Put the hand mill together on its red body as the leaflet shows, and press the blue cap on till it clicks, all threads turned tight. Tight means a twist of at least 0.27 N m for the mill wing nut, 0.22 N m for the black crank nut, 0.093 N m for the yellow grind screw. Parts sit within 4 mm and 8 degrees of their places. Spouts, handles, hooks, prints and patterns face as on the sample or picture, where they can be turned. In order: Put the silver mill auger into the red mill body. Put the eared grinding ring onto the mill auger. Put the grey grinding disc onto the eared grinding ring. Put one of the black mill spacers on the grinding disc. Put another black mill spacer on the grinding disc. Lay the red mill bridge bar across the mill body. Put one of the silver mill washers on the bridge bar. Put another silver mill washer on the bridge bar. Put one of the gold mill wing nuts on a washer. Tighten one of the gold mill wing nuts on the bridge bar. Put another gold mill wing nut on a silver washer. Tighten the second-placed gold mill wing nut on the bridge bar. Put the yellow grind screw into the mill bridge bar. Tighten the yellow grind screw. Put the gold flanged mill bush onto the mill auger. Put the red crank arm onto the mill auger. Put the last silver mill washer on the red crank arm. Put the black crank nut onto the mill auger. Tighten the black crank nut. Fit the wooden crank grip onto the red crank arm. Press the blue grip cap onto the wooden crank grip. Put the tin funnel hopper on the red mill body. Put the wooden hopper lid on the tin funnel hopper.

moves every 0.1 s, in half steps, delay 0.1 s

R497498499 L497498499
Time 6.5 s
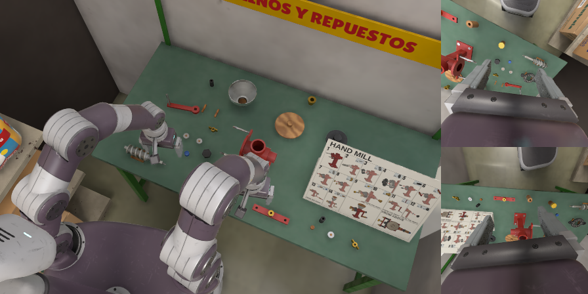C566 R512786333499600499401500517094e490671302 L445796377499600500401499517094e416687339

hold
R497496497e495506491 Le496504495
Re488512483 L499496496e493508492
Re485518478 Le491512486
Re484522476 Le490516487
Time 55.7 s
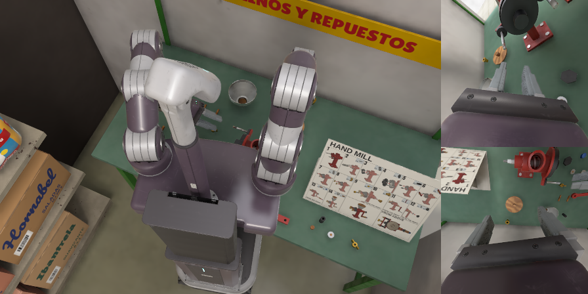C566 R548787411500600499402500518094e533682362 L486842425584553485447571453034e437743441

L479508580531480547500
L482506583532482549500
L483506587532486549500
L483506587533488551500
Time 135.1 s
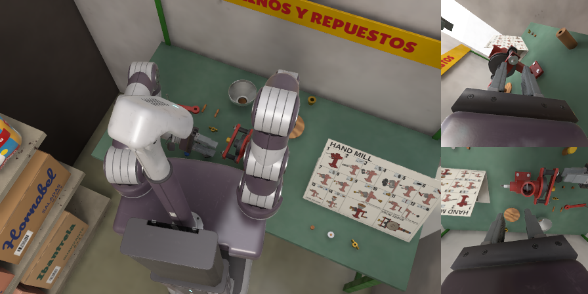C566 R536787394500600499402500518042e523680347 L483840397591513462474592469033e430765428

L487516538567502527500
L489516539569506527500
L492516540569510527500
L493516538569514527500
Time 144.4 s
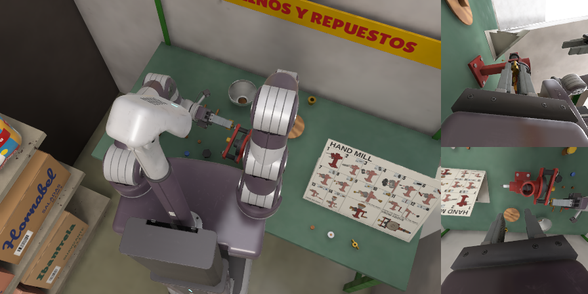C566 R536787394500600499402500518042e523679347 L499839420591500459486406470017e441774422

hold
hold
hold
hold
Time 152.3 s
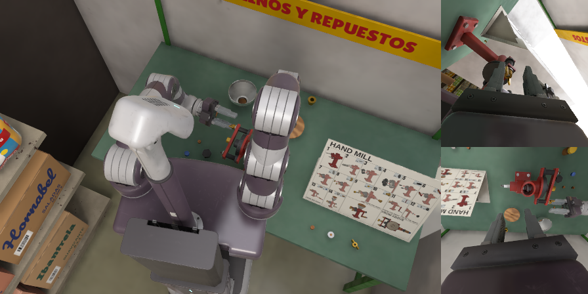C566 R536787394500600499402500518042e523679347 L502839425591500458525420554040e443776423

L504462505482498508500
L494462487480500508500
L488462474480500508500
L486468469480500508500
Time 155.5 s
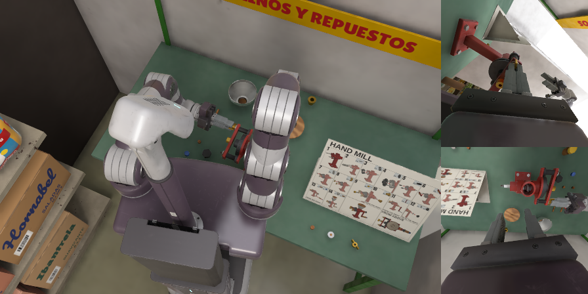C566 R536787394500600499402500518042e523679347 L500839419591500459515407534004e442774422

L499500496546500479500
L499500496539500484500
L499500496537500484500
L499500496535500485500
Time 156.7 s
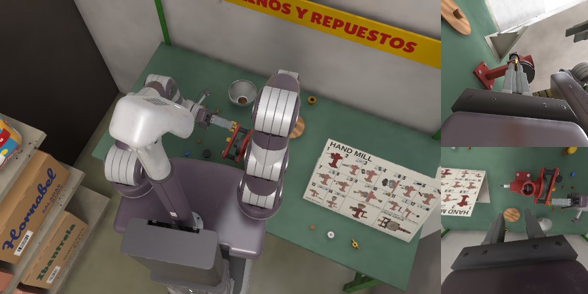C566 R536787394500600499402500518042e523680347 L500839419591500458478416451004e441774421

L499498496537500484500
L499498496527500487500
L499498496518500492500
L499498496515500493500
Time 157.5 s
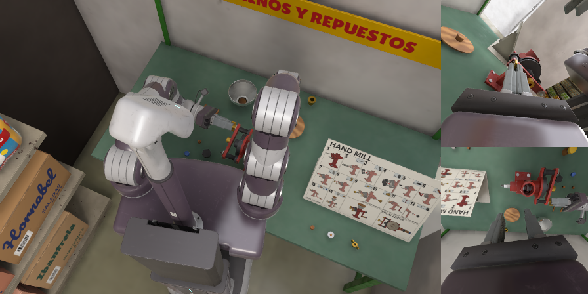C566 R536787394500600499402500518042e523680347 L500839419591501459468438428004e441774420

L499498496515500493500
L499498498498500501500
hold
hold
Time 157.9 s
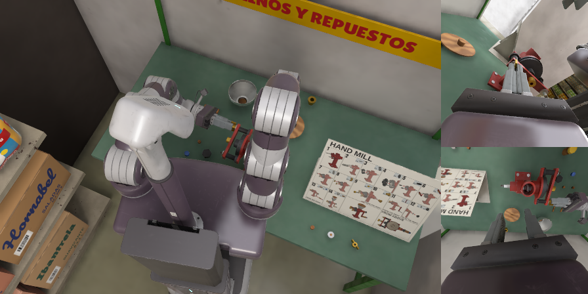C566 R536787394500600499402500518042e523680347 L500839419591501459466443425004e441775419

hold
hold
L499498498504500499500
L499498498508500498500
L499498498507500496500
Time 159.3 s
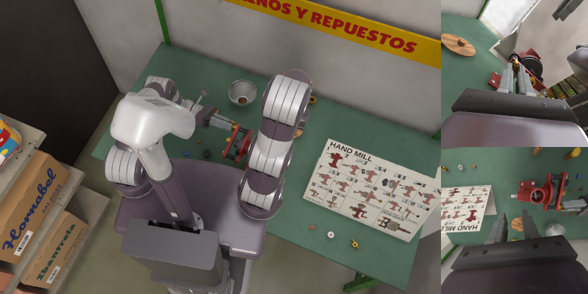C566 R544796386493599487406498534032e528682355 L498839420591501459466444424028e441775420

R565576421477570507500 L463494509465484534500
R569576418482576503500 L471488503453478544500
R571576419484580501500 L474484498444472549500
R571574419487584498500 L474482498440468548500
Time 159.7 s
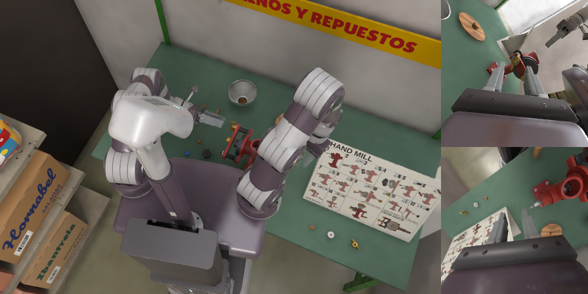C566 R557812370477595479434500575032e548692364 L490837422594515469493420440042e434765421

R572574421490584495500 L472480498439462546500
R572574421491582490500 L472478496440458544500
R572574423492582488500 L472476496443452539500
R574574420493580483500 L472474496444448536500
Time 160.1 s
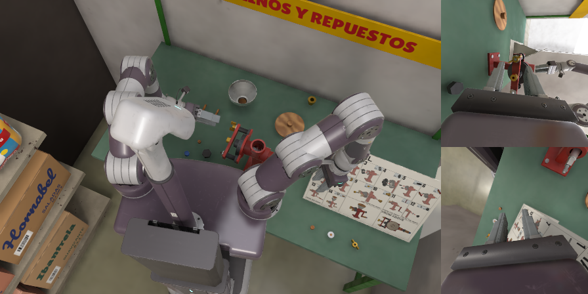C566 R571828354469594489488508599032e571705356 L485833422592537485534408483042e430747419

R576572420492576482500 L470474497446446534500
R576574420492572482500 L470472497449444531500
R576574422493570479500 L470472497453440529500
R576574422493566477500 L467470496456438528500
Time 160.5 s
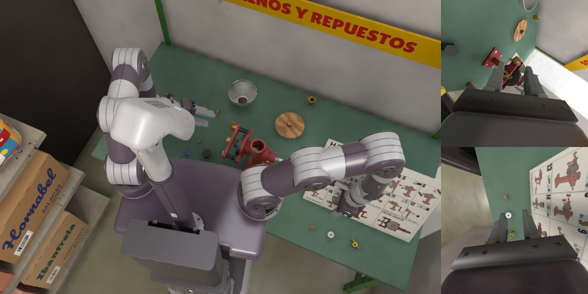C566 R587844338475597499542511590032e586718340 L479828422582556504552422535042e430729413

R576574420492562475500 L465468496462436525500
R570572424492558475500 L465466496467434523500
R563568432493550477500 L464466499470432524500e525424440
R549554449494538481500e508554464 L462464499476432522500e528426437
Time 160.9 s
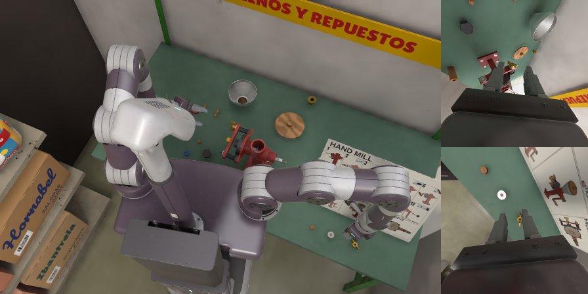C566 R602860322491600502578506563032e592733324 L472822421564574522537446575042e432712402

R534538466495524485500e501540477 L460462500479430521500e525432427
R516520484497512490500e499520490 L458460499482426516500
R505504494e499506496 L458456499483424514500
L458456499482422510500
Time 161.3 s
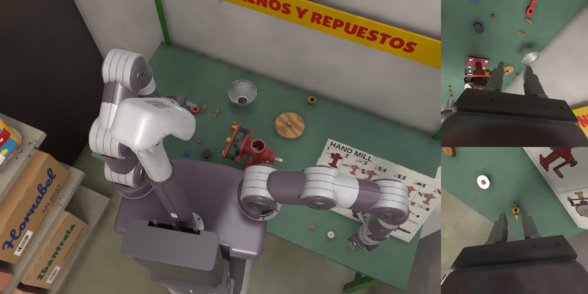C566 R607868316499600500587501550032e594742319 L463814420537585537498461592042e437698387

L459456496478424505500
L462458493473442506500
L467460494468464510500
L465460494465470509500
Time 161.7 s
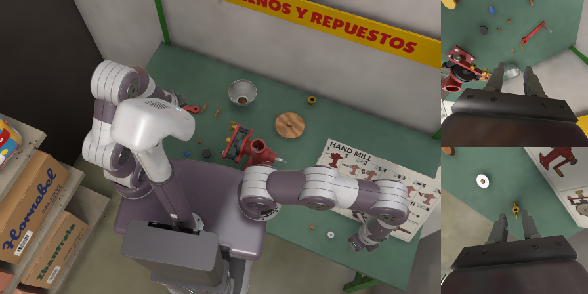C566 R607867316499600500586500550032e593742319 L455805419514593533457475587042e435690372

L459460496462458506500
L459462496463440503500
L461464495465424503500
L465466496471422503500
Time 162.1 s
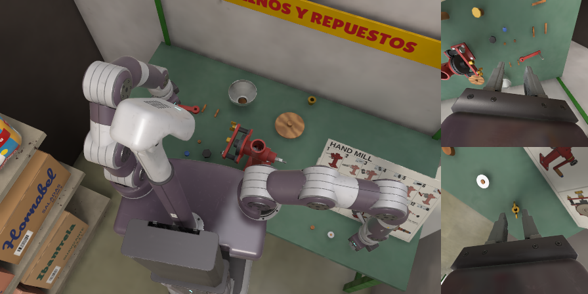C566 R607867316499600500586500550032e593742319 L447797417503599511429494570042e432686369

L468468497476430505500
L459468496487444504500
L446464496498458501500
L445466490504472499500
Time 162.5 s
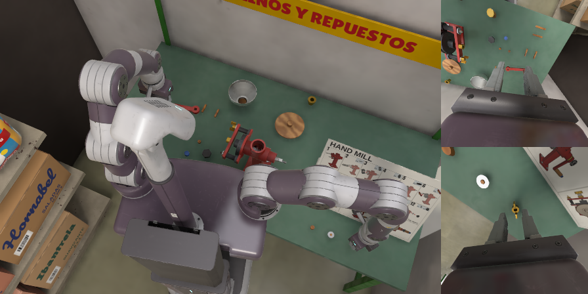C566 R608867316499600500586501550032e593742319 L439790416499600497405500530042e430685370

L453476485503480501500
L469488487501488502500
hold
hold
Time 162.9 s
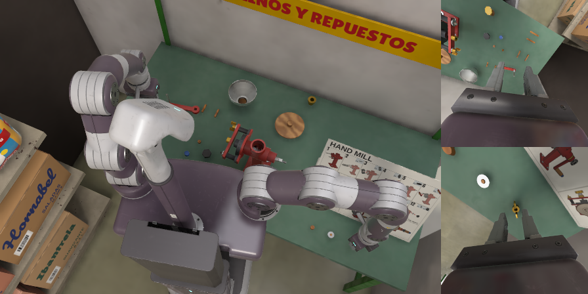C566 R607867316499600500586500550032e593742319 L431786413500600499401500517042e427683362

hold
hold
hold
R499498503 L494500502
hold
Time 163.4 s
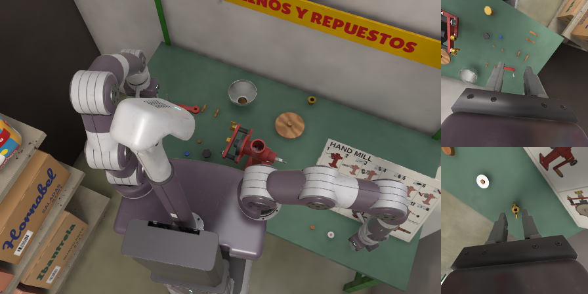C566 R607867316499600500586500550032e593742319 L431786413499600499402499517042e427683362

hold
hold
R500514500 L498500501
R503530501500502500500
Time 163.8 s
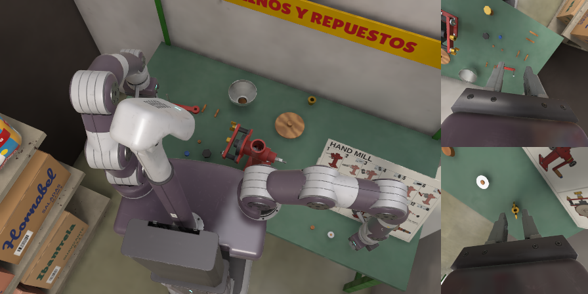C566 R608867317499600500586500550032e593742319 L431786413499600499402499518042e427683363

R503536501
R500532500
R498526501
R498522501
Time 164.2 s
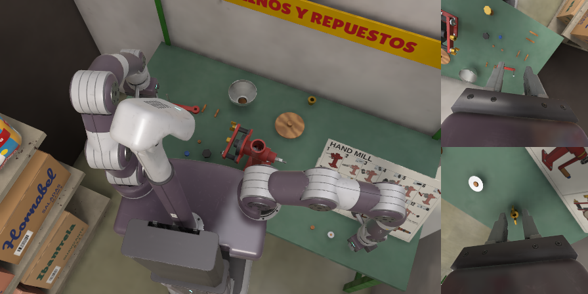C566 R608874317499600500587501550032e595748319 L431786413499600499402499518042e427683363

R498512501
hold
R498498501
R498498501500500500467
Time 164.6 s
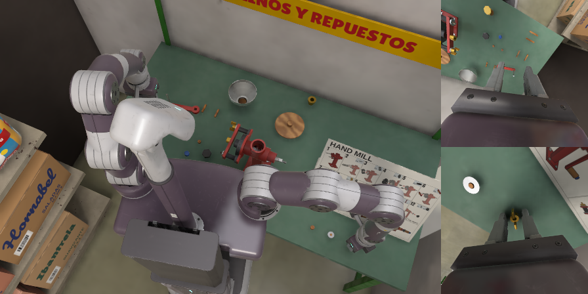C566 R608878317499600500587501549032e595752319 L431786413499600499402499518042e427683363

hold
hold
hold
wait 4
R500472500499500498500
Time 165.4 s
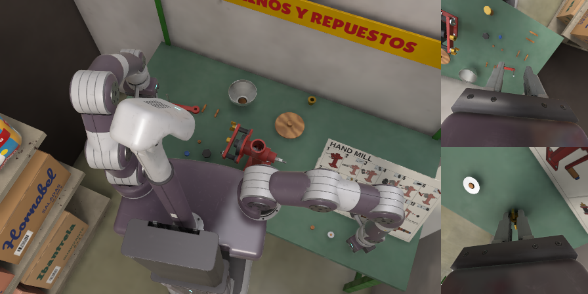C566 R608878317499600500587501549017e595752319 L431786413499600499402499518042e427683363

R501442502500500494500
R500416508497498484500
R498404520495496472500
R496396535494500466500
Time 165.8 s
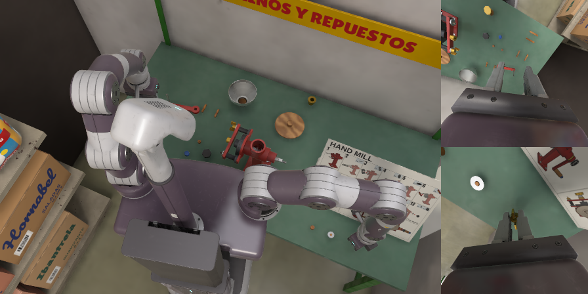C566 R608868317505600499587496550017e593741320 L431786413499600499402499518042e427683363

R492394549489508464500
R484394557481516466500
R477398562475520468500
R472406565474520470500
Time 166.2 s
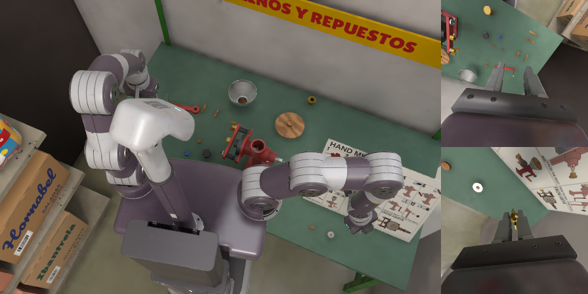C566 R607846326529595489586479547017e585722333 L431786413499600499402499518042e427683363

R468416565475518472500
R463426564478514471500
R461432564480512471500
R460436567485512467500
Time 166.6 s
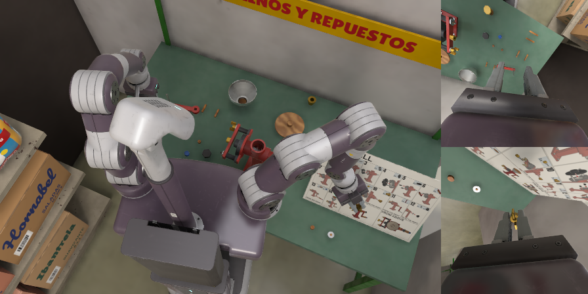C566 R601828339545583468586469541017e573710357 L431786414499600499402499518042e427683363

R457442570489514466500
R453446571494516462500
R448450575501518458500
R442452581510522451500
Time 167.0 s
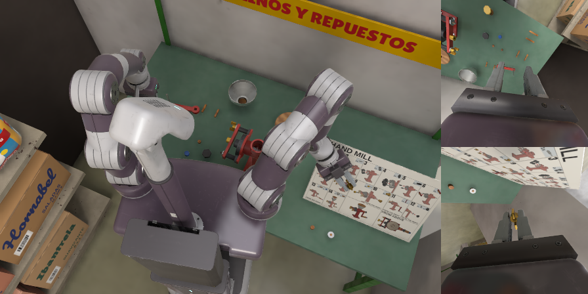C566 R593815354560567457580452536017e556708377 L431786414499600499402499518042e427683363

R433454586518528444500
R423462589527536439500
R417470589537540436500
R413480584540538433500
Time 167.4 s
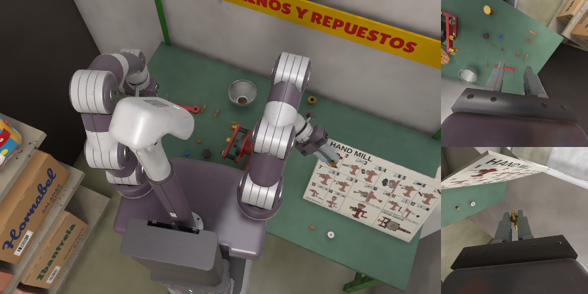C566 R580806371573545449559421515017e535711392 L431786414499600499402499518042e427683363

R413488577537530432500
R415496569529516430500
R419504561521500433500
R422514554515486447500
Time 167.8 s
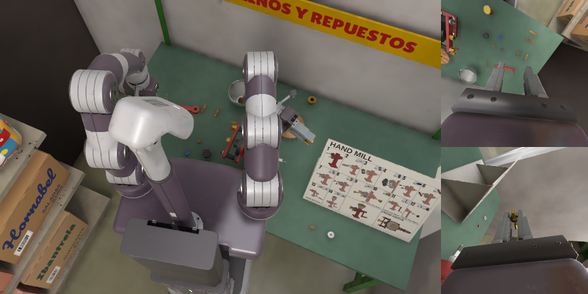C566 R563802388579521442514402485017e517724403 L431786414499600499402499518042e427683363

R426522546510478463500
R439528532504476480500
R455526518500480492500
R477518507499488498500
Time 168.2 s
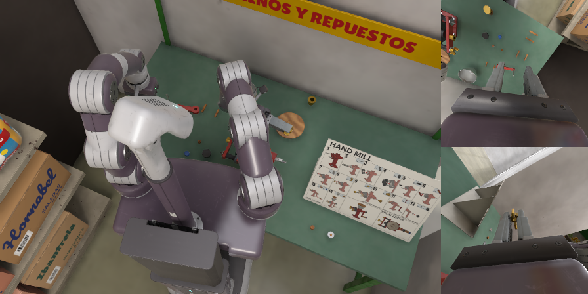C566 R548806399589500454489403478017e500740407 L431786414499600499402499518042e427683362

R492508502
hold
hold
hold
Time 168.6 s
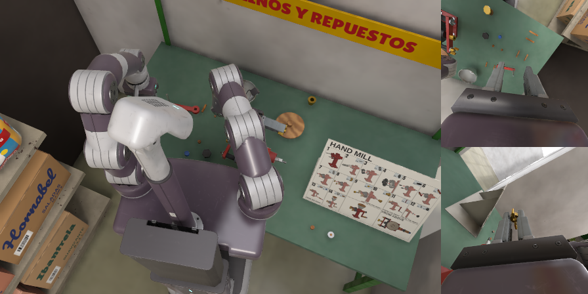C566 R544809400591499459489403478017e497743406 L431786414499600499402499518042e427683363

hold
R503498497
hold
R503500497
hold
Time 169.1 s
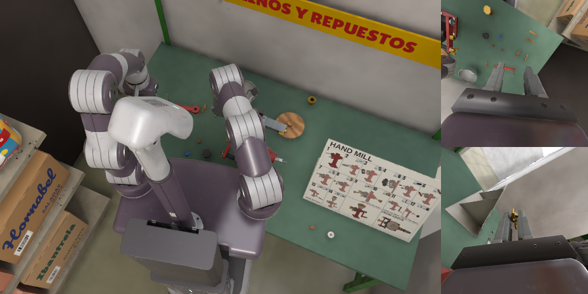C566 R545809400591499459489403478017e497743406 L431786414499600499402499518042e427683363

hold
hold
B499503500
B497511500
B495524500
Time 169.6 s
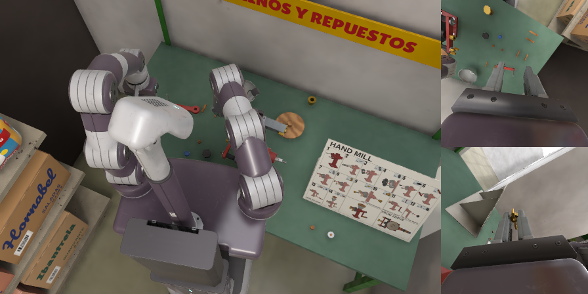C566 R545809400591499459489403478017e497743406 L431786414499600499402499518042e427683363

R492496496 B492536500
B489547501
B487556501
B486561500
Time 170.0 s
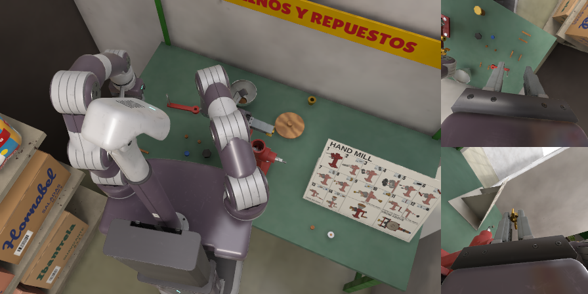C566 R531809399591499459489403478017e482743405 L417786413499600499402499518042e413683362

B485564500
B485563501
B486561501
B487555500
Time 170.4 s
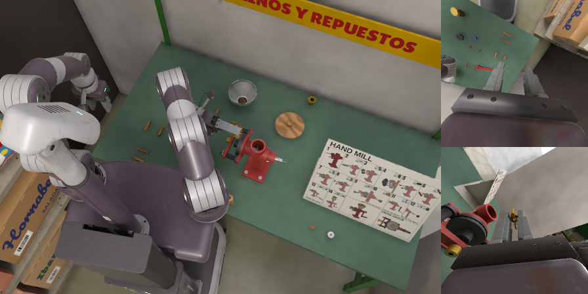C566 R503809398591499459489403478017e455743404 L389786412499600499402499517042e386683360

B489548500
B491538500
B494526500
B497512500
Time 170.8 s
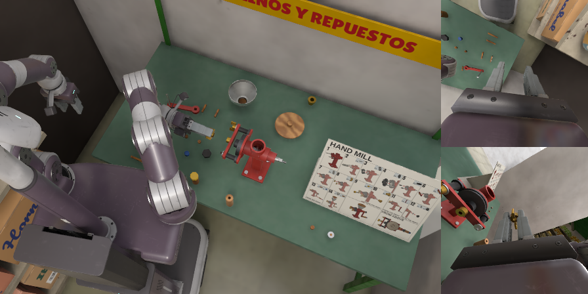C566 R481808397591499459489403478017e434743403 L367786410500600499402500517042e365683359

hold
hold
hold
hold
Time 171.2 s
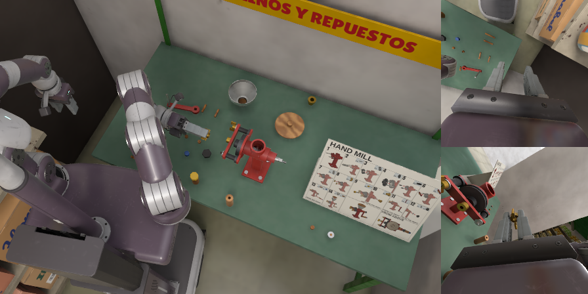C566 R480809397591499459489403478017e431743403 L365786410499600499402499517042e362683359

R493496498
hold
hold
hold
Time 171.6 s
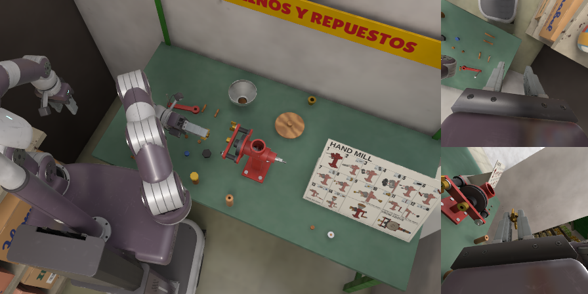C566 R479809397591499459489403477017e431743403 L364786410499600499402500517042e362683359

R502528499498496501500
R501558502497494499500
R503586501497492499500
R506600500501492502500
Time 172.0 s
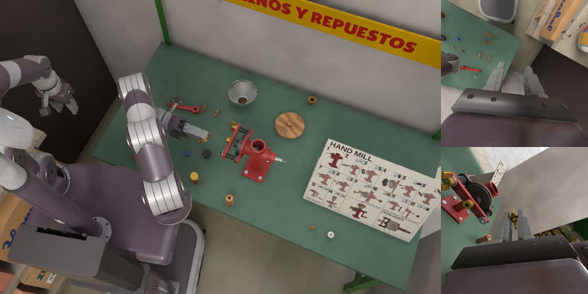C566 R479815397592498461489403479017e430749404 L365786410499600499402499517042e362683359

R517598495503496503500
R526586488503502503500
R533558484501506504500
R532532482501508502500
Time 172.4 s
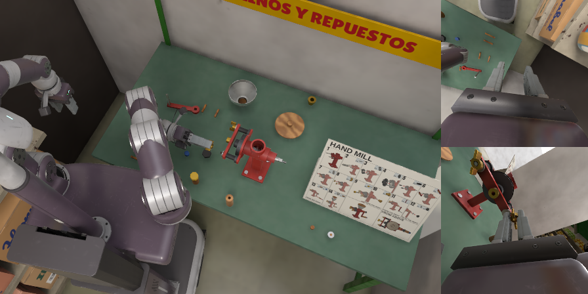C566 R482834396593499462489403478017e432768404 L365786410499600499402499517042e362683359

R521512487
hold
R501498497
hold
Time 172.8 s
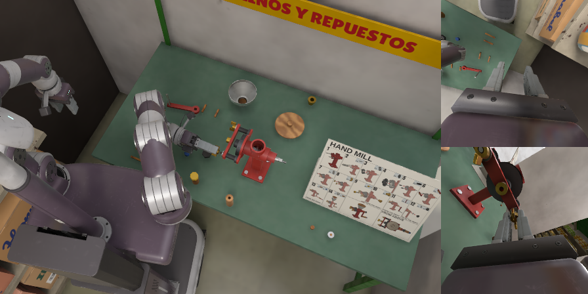C566 R486839394591499459489403478017e436772405 L365786410499600499402499517042e362683359

hold
R505498496
R509498495498502501500
R512498492
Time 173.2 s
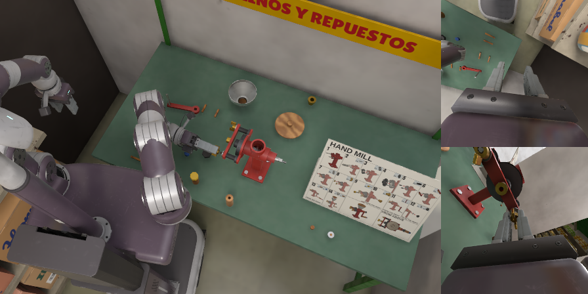C566 R487839394591499459489403478017e436772405 L365786410499600499402499517042e362683359

R512498492
R511498495
R511498495
R512500492
